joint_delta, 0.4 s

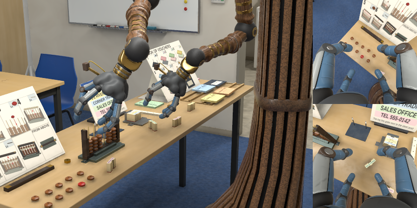R joints -62 -25 7 111 -30 -65 -157, 421 -32 117, 61 3 -79, -59 -65 -48, 106, tips 0 -63 179, 62 0 179, 0 63 179, -63 0 179. L joints -28 63 122 112 -15 -74 40, 585 514 240, 56 13 -82, 72 -56 41, 106, tips 0 63 179, 63 0 179, 0 -63 179, -63 0 179. Torso joints 612. Base. Camera 189 2066 772, 10 -95 -29, -99 -11 -1

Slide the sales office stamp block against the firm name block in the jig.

R387408607494557747357501t500500500i500500500m500500500r500500500 L500500500500500501500500t500500500i500500500m500499500r500500500 B500500500
